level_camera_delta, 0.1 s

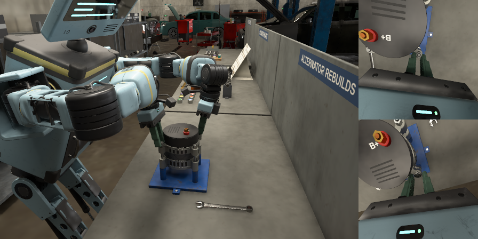R -75 397 776, 20 98 -7, -27 -1 -96, 22. L 71 396 864, -20 98 6, 27 0 96, 12. Base. Camera 1397, -1 38 92, 100 2 0

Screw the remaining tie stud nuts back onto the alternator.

R500500497500450500505 L499500504500450500515
